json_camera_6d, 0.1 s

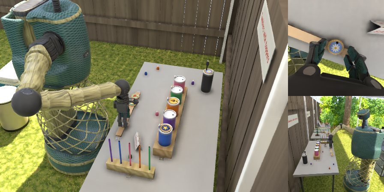R -113 135 1579, 1 78 63, -14 62 -77, 65. Base. Camera 1147, -1 -78 -63
{"arm": {"position": [-0.113, 0.135, 1.579], "rotation": [0.990, 0.082, -0.118, -0.143, 0.625, -0.768], "gripper": 0.065}, "base": [0.000, 0.000, 0.000]}

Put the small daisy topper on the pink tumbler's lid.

{"arm": {"position": [-0.113, 0.144, 1.587], "rotation": [0.990, 0.081, -0.118, -0.143, 0.625, -0.768], "gripper": 0.065}, "base": [0.000, 0.000, 0.000]}
